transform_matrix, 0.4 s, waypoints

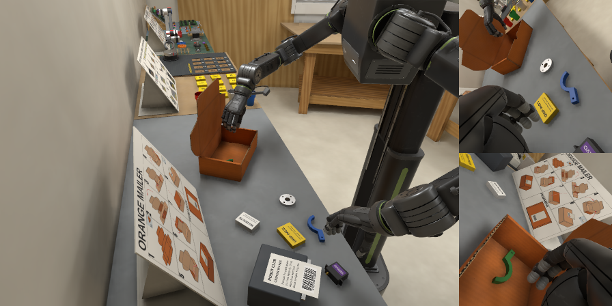R 482 20 915, 12 9 -99, 37 92 13, 30, tips 13 18 104, 18 61 105, 4 61 105, -11 61 102, -23 63 92. L 204 525 928, 14 7 -99, -52 85 -1, 56, tips 13 -5 105, 18 -74 105, 3 -74 105, -10 -74 102, -24 -76 92. Base. Camera 428 978 1463, 7 -82 -57, -100 -8 -1
right matrix: -0.921 0.372 0.115 0.482 0.382 0.920 0.088 0.020 -0.073 0.125 -0.989 0.915; gripper: 0.030; thumb: 0.013 0.018 0.104; index: 0.018 0.061 0.105; middle: 0.004 0.061 0.105; ring: -0.011 0.061 0.102; little: -0.023 0.063 0.092
left matrix: -0.844 -0.519 0.137 0.204 -0.514 0.855 0.075 0.525 -0.155 -0.007 -0.988 0.928; gripper: 0.056; thumb: 0.013 -0.005 0.105; index: 0.018 -0.074 0.105; middle: 0.003 -0.074 0.105; ring: -0.010 -0.074 0.102; little: -0.024 -0.076 0.092
base: 0.000 0.000 0.000

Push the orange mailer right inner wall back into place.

right matrix: -0.966 0.258 0.002 0.455 0.258 0.966 0.001 -0.044 -0.002 0.002 -1.000 0.890; gripper: 0.025; thumb: 0.013 0.023 0.103; index: 0.018 0.058 0.104; middle: 0.004 0.059 0.105; ring: -0.011 0.060 0.102
left matrix: -0.843 -0.520 0.136 0.204 -0.514 0.854 0.075 0.524 -0.156 -0.007 -0.988 0.929
